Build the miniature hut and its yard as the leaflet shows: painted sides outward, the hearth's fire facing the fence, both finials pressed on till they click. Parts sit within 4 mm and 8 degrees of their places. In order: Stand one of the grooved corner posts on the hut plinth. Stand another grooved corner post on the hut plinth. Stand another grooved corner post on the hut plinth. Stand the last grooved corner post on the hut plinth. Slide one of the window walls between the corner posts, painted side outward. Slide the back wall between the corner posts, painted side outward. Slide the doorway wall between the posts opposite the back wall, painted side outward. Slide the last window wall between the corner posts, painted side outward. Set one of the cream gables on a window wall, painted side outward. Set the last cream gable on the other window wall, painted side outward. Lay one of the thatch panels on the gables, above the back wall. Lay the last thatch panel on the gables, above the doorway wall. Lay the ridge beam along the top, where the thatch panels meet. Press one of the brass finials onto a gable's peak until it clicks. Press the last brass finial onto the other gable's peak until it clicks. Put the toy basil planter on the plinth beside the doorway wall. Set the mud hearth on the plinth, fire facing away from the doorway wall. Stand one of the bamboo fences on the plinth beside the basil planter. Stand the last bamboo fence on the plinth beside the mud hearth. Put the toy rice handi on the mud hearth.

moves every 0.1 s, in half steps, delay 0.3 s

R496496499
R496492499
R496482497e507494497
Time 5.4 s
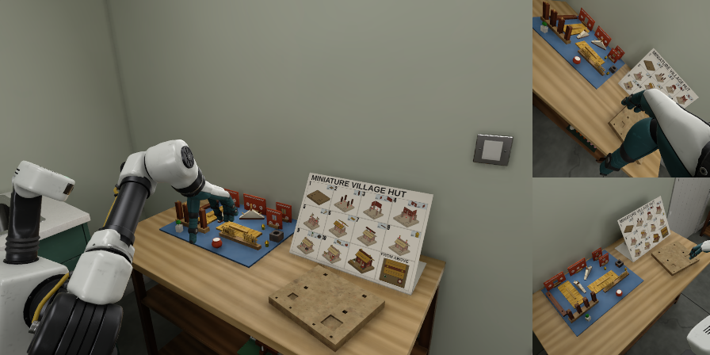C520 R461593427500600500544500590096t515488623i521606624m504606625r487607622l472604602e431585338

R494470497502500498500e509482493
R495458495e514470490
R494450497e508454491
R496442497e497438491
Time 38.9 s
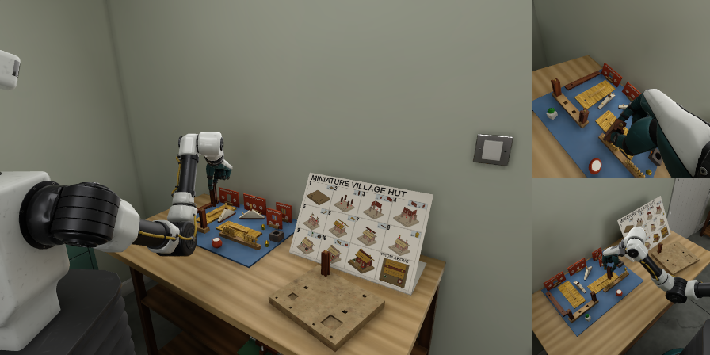C520 R447607533475597507525499597007t515532624i515562625m507545564r490542557l478542552e431614452

R582512413498468502500
R580512412500468502500
R582512413500468502500
R580514414500468502500
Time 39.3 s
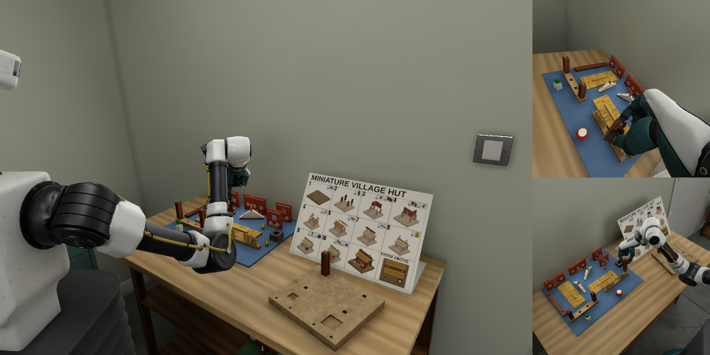C520 R464609516476597502504499600007t515532624i515562625m507545564r490542557l478542552e459616435

R582516415500470502500
R580518416500470502500
R581520417500470502500
R581522417500470502500
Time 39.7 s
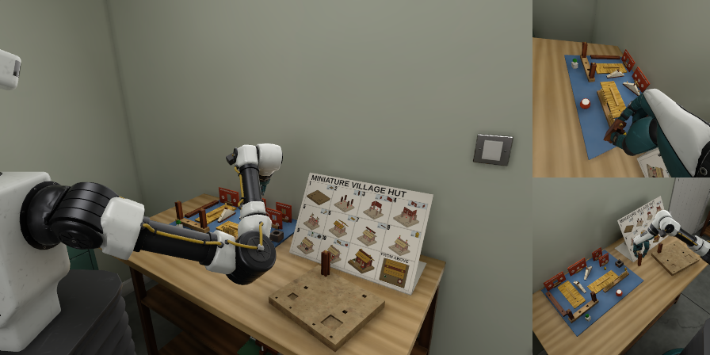C520 R480613499476597495481500598007t515532624i515562625m507545564r490542557l478542552e484603409

R581522417500470500500
R580526416502470500500
R577530418500470500500
R575536418500470500500
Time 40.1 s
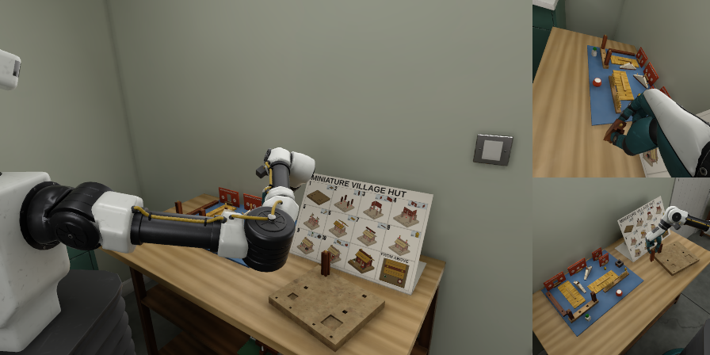C520 R496618482476597490461500592007t515532624i515562625m507545564r490542557l478542552e495581391

R569540421500472500500
R561546429500476500500
R546550443498480500500
R525546464498486500500
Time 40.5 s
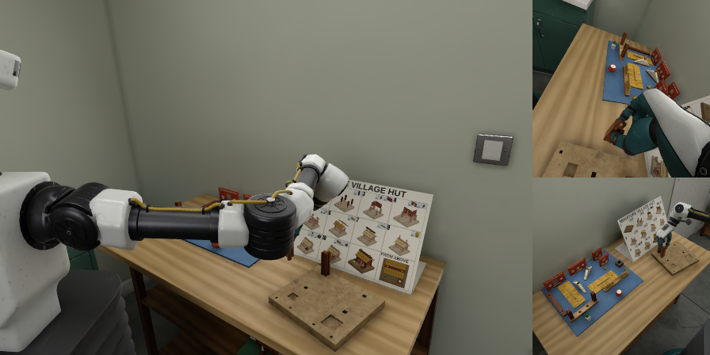C520 R512625466479597487444499583007t515532624i515562625m507545564r490542557l478542552e496572387

R507536483498492500500
R497520493
hold
hold
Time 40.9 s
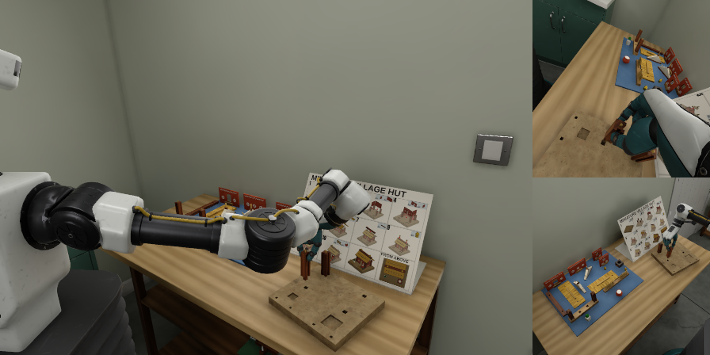C520 R522635457480597484435499576007t515532624i515562625m507545564r490542557l478542552e495581390

hold
hold
hold
R494496497
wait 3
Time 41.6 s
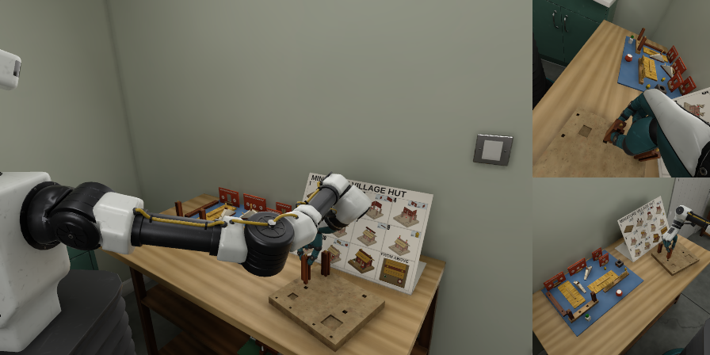C520 R522637456480597484434499575007t515532624i515562625m507545564r490542557l478542552e494584391

R496502497498502498500
R496508497498504498500
R496510497
R494508497
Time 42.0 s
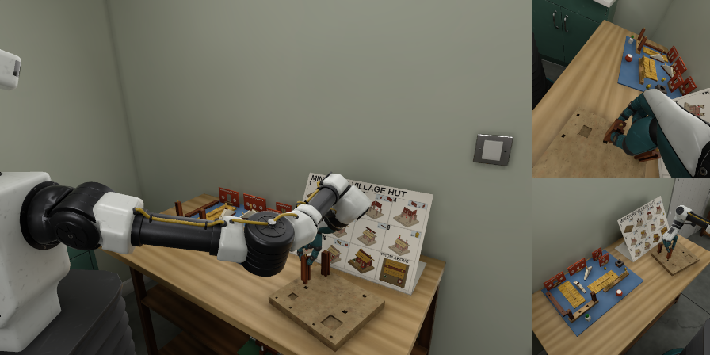C520 R522637456480597484434499575007t515532624i515562625m507545564r490542557l478542552e494584391

R494504497
hold
hold
hold
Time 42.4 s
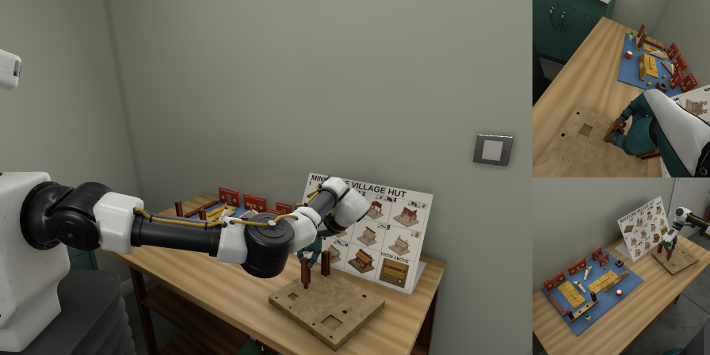C520 R521639456481597483435500576007t515532624i515562625m507545564r490542557l478542552e494584391

R496496497500502498500
hold
R498500498
R496504499
R496506499
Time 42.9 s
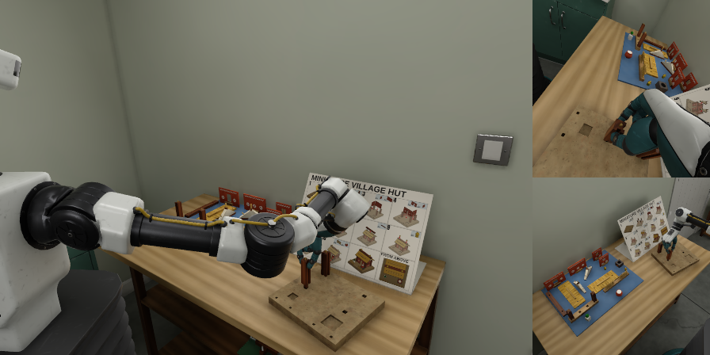C520 R522640456481597483436501577007t515532624i515562625m507545564r490542557l478542552e494584390

R496506497
R496506497
R496506497
R494506497
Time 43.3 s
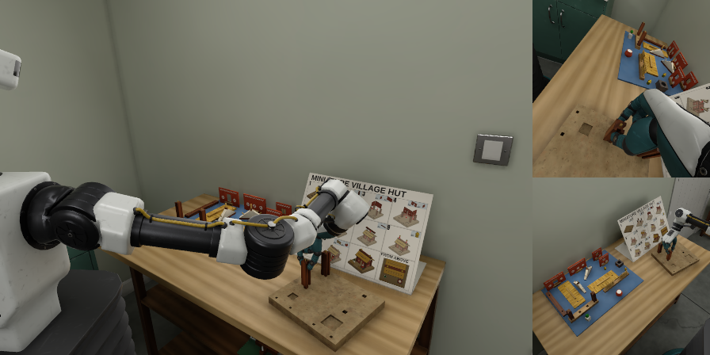C520 R522641456481597483436501577007t515532624i515562625m507545564r490542557l478542552e494585391

R494506497
R496504497
hold
hold
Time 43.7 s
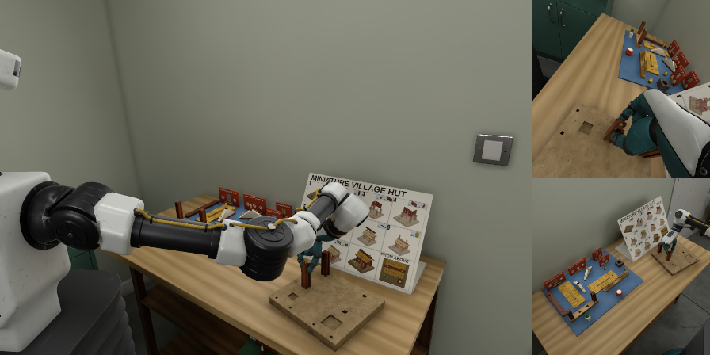C520 R522643456481597483436501577007t515532624i515562625m507545564r490542557l478542552e494586391

hold
Rt500504499i500497499
Rt501500500i500499500
Rt500498500i500502500
Rt500495500i500504500
Rt500492500i500507500m500500502r500500502l500500501
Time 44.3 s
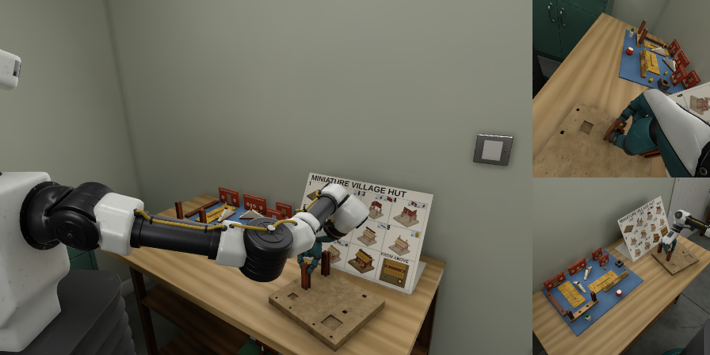C520 R522644456481597483436501577007t515532624i515563625m507545564r490542557l478542552e493587391

Rt500493500m500498504r501498503l500498504
Rt500496500i500503500m500499503r500499506l500499503
Rm500499507l501498505
Rm500500506r500500504l501499504
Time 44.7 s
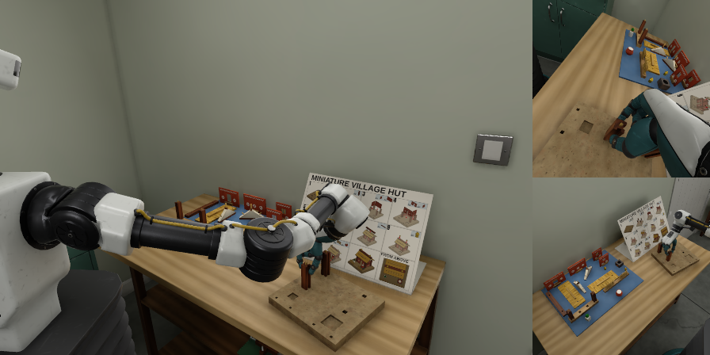C520 R522644456481597483436501577016t515526625i515568625m507545565r490541558l478542553e493587391

Rm500500503
Rm500500502r500500502
Rm500500502l500500501
hold
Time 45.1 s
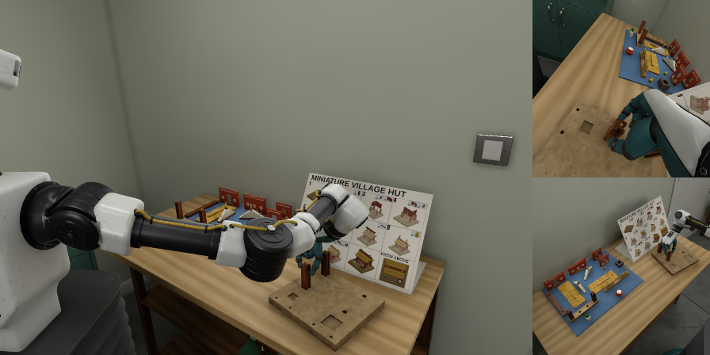C520 R522644456481597483436501577018t515523624i515570625m507543572r490540564l479539558e493587391

R496492497r500500501
R496478499
R494460499
R491446503500502500500
R484442509500506498500
R464446532501514496500
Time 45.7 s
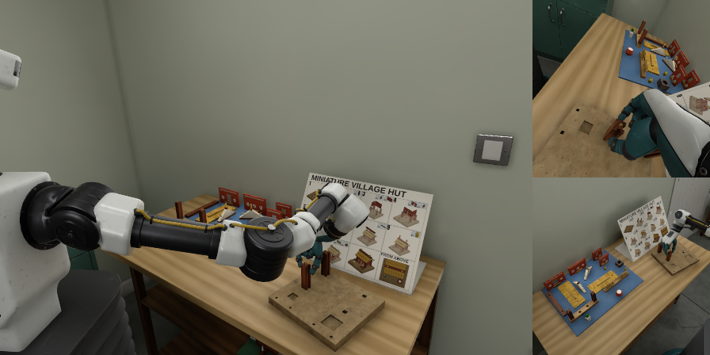C520 R522643456481597483436501577018t515523624i515570625m507543574r490540566l478539559e494586391

R440452554499522496500
R423462572501528496500
R417472579501532494500
R417478581501532494500
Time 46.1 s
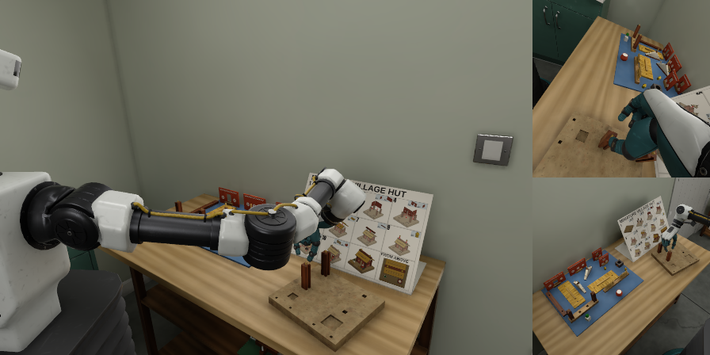C520 R519633459482597484439502579018t515523624i515570625m507543574r490540566l478539559e496576388

R419482579501530494500
R421486580503530494500
R423488578503530492500
R419488581503532492500
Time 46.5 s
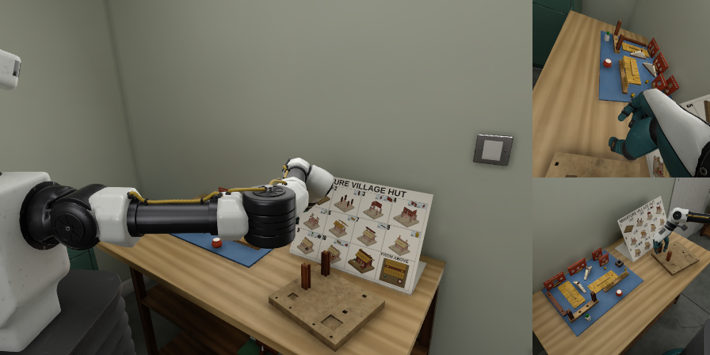C520 R504627474483598486456505590018t515523624i515570625m507543574r490540566l478539559e497568386

R416488585503532492500
R416488585501534492500
R419490583499532492500
R419494583499532494500
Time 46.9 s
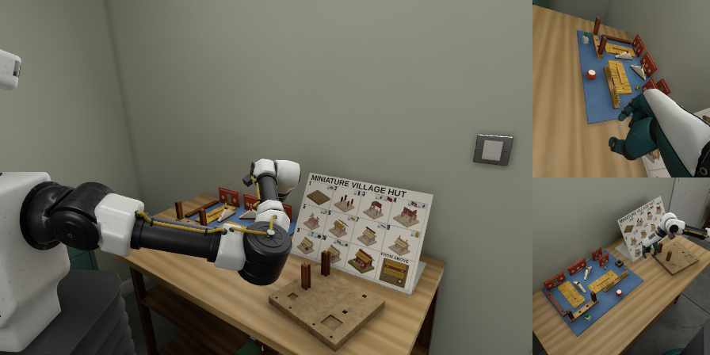C520 R489625490485598491476505597018t515523624i515570625m507543574r490540566l478539559e491593394

R417496583501532494500
R417498583499534492500
R415498583500534490500
R413502582500532490500
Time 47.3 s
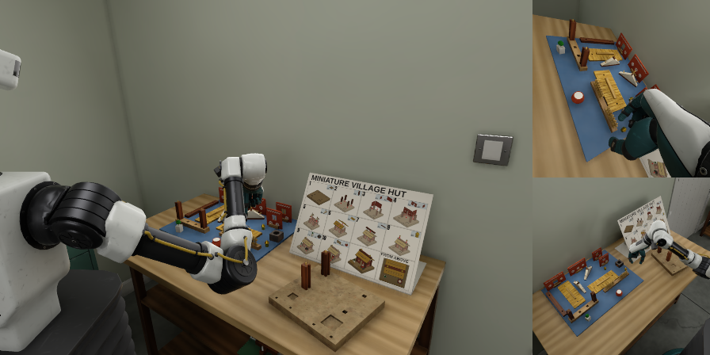C520 R473623507487599495498505600018t515523624i515570625m507543574r490540566l478539559e469618420

R412504584499532492500
R414506585499532492500
R414508587500532490500
R414514585500532490500
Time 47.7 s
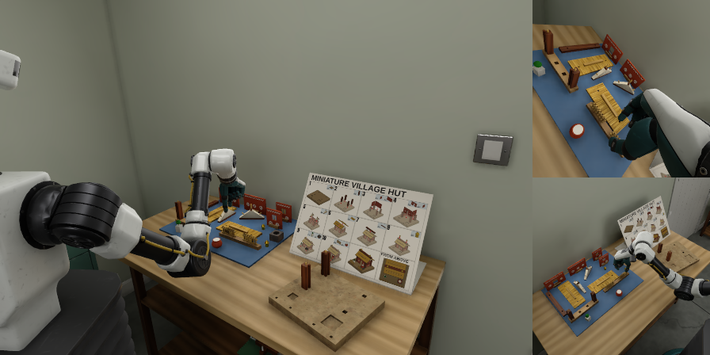C520 R457623525490600498522504598018t515523624i515570625m507543574r490540566l478539559e438622442

R414518585500532490500
R424524576499530492500
R436530564501524492500
R458534541501516494500
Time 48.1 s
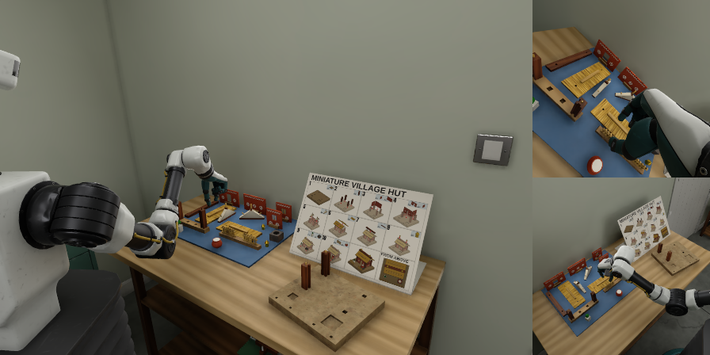C520 R440624542495600499543503590018t515523624i515570625m507543574r490540566l478539559e414615454

R478534521500508498500
R493524505
hold
hold
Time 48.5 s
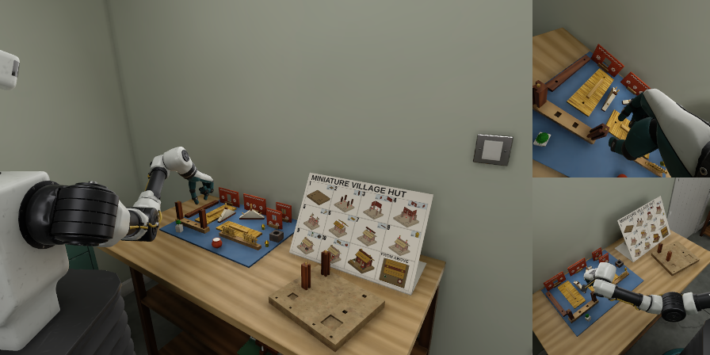C520 R427629555499600500558501581018t515523624i515570625m507543574r490540566l478539559e404605460

hold
hold
hold
R498498498
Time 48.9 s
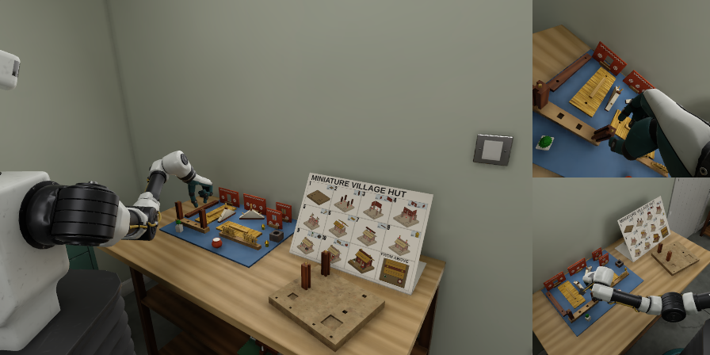C520 R427632556499600500559501581018t515523624i515570625m507543574r490540566l478539559e403605460

R500498498
R500498498
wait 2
R498510498500502498500
R498522498
R498536498
R498536498502500498500
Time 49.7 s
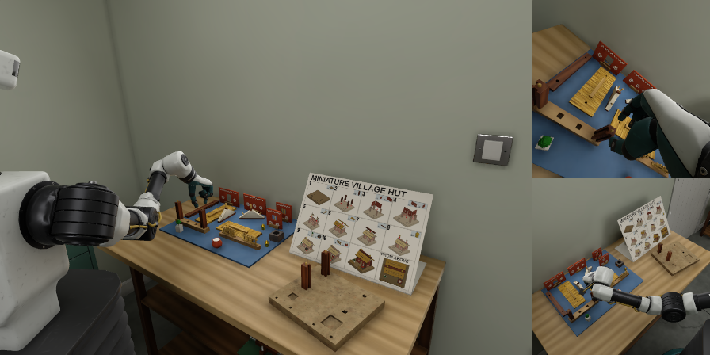C520 R427633556499600500559501581018t515523624i515570625m507543574r490540566l478539559e403605460

R499534496
R498522498
R498508498
R498500498
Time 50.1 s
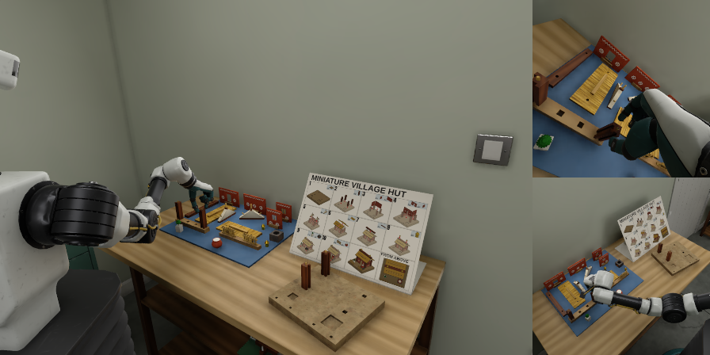C520 R427639556500600500560500580018t515523624i515570625m507543574r490540566l478539559e403607458

hold
hold
hold
hold
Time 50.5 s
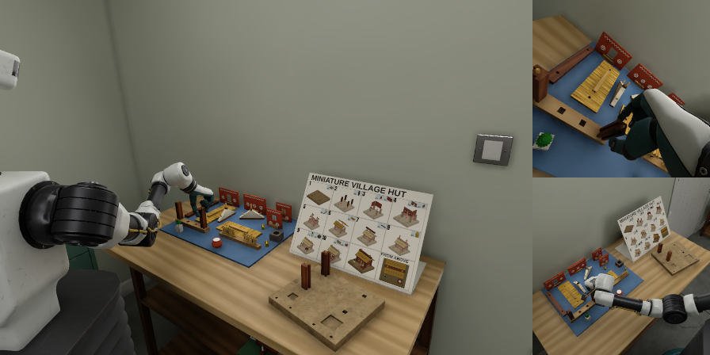C520 R427643556500600500560499580018t515523624i515570625m507543574r490540566l478539559e403609457

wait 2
Rt500505500i500496500
hold
Rt500505500i500496500
Rt500505500i500496500
Rt500504500i500496500
Rt500504500i500496500
Rt500505500i500495500
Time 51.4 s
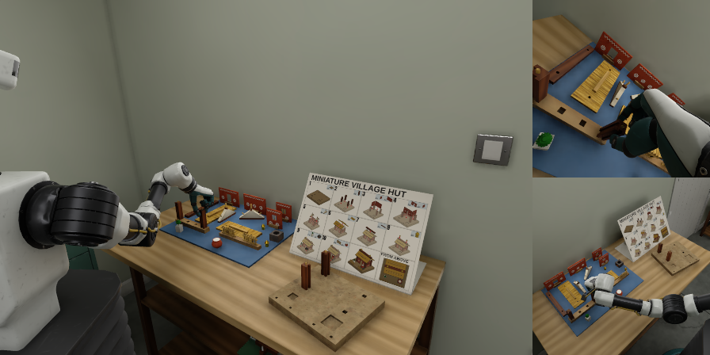C520 R427643556500600500560499580011t515528624i515566625m507543574r490540566l478539559e403609458

Rt500503499i500497499
Rt500507498i501493498m500500498r500500497l501500498
Rm500500497
Rt500509498i501492498r500500497l501500497
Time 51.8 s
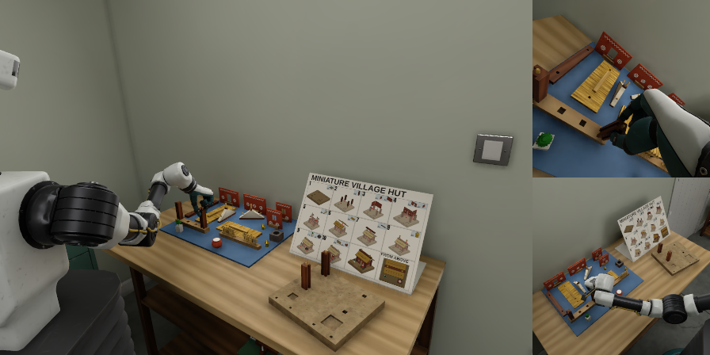C520 R427642556500600500560499580007t515531625i515563626m507543574r490540566l478539559e403609458

Rm500500497r500500497l501500497
Rt501508498m500500497r500500497
Rm500500497r500500497l500500498
hold
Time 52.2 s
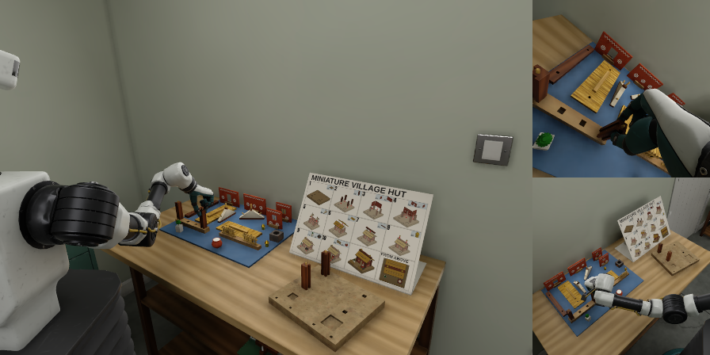C520 R427643556500600500560499580006t515532625i515562625m507543571r490540563l479539557e403609458

R498492500m500500497r500501498l500501498
R498478500
R498460498
R506444491m500501498r500501499l500501499
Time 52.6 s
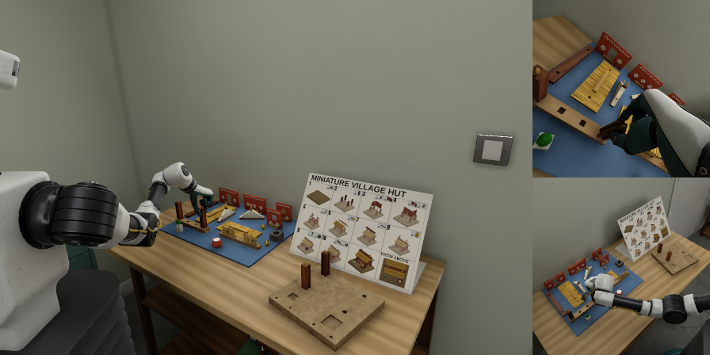C520 R427643556500600500560499580006t515532625i515562625m507543568r490540560l479539554e403609458

R519434485
R548438470498500502500
R574446458r499501499
R592464447498502502500
